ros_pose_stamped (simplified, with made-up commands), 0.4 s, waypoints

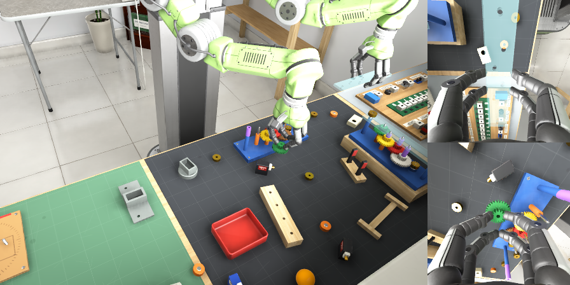R 495 15 80, -5 10 -99, -94 -35 1, 13, tips 19 -15 146, 18 14 146, -18 6 143, -18 -6 143. L 428 397 148, 0 0 -100, -100 1 0, 38, tips 19 26 146, 18 -27 146, -18 -27 146, -18 26 145. Base. Camera 952 -526 688, -61 39 -69, 50 87 6
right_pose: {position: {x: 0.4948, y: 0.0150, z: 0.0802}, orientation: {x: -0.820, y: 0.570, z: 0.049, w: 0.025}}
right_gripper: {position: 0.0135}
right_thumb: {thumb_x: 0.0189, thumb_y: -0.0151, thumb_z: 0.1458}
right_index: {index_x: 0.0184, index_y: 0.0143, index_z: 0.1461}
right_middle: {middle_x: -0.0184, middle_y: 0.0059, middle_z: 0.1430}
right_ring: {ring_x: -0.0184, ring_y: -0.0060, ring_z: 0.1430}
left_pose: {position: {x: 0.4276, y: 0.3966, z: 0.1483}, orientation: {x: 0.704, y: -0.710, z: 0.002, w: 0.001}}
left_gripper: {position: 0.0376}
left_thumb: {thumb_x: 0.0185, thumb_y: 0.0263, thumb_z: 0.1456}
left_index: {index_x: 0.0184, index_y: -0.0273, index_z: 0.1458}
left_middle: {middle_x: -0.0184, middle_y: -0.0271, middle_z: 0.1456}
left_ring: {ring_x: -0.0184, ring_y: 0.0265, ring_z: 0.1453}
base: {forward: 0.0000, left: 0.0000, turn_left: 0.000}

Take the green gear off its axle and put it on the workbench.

right_pose: {position: {x: 0.5300, y: 0.0240, z: 0.0281}, orientation: {x: -0.797, y: 0.601, z: 0.045, w: 0.033}}
right_gripper: {position: 0.0000}
right_thumb: {thumb_x: 0.0189, thumb_y: -0.0061, thumb_z: 0.1428}
right_index: {index_x: 0.0184, index_y: 0.0013, index_z: 0.1411}
right_middle: {middle_x: -0.0184, middle_y: 0.0009, middle_z: 0.1410}
right_ring: {ring_x: -0.0184, ring_y: -0.0010, ring_z: 0.1409}
left_pose: {position: {x: 0.4271, y: 0.3965, z: 0.1482}, orientation: {x: 0.706, y: -0.708, z: 0.001, w: 0.002}}
left_gripper: {position: 0.0227}
left_thumb: {thumb_x: 0.0185, thumb_y: 0.0042, thumb_z: 0.1376}
left_index: {index_x: 0.0184, index_y: 0.0073, index_z: 0.1310}
left_middle: {middle_x: -0.0184, middle_y: 0.0079, middle_z: 0.1306}
left_ring: {ring_x: -0.0184, ring_y: -0.0070, ring_z: 0.1315}
base: {forward: 0.0001, left: 0.0005, turn_left: 0.000}
